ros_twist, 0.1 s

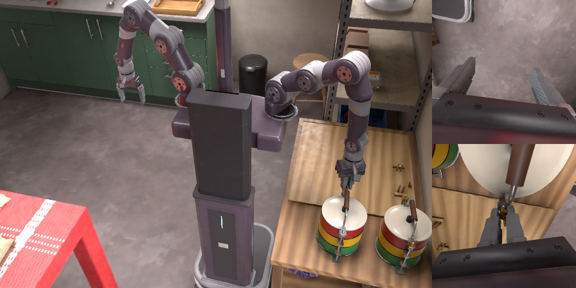R -102 -474 205, -1 0 -100, -38 93 0, 14. L 171 528 267, 0 0 -100, 0 100 0, 94. Base. Camera -1248 -346 1396, 71 24 -67, 27 -96 -5

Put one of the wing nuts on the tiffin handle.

right_twist: {linear: {x: 0.000, y: 0.000, z: 0.000}, angular: {x: 0.00, y: 0.00, z: 0.00}}
right_gripper: {position: 0.000}
left_twist: {linear: {x: 0.000, y: 0.000, z: 0.000}, angular: {x: 0.00, y: 0.00, z: 0.00}}
left_gripper: {position: 0.094}
cmd_vel: {linear: {x: 0.000, y: 0.000}, angular: {z: 0.00}}
